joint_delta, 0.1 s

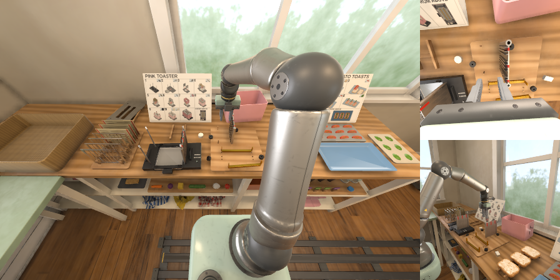R joints 5 24 17 95 -7 62 13, 555 68 1000, 0 1 -100, 0 -100 -1, 34. Torso joints 473. Base. Camera 9 150 1480, 64 0 -77, 0 -100 0

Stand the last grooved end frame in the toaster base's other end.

R524522490470497506465500
